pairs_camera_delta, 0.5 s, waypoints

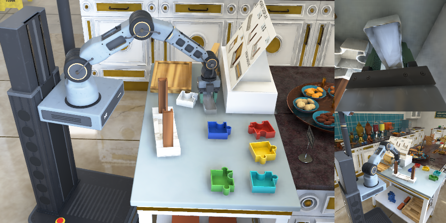R 184 -58 1868, 1 86 52, 100 -5 7, 49. Base. Camera 1909, 0 -82 -58

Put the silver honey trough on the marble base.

position x=+0 y=-29 z=-20 rotation rx=-0.3 ry=-0.2 rz=-0.3 grip=-10 | base forward=+0 left=+0 turn_left=+0.0
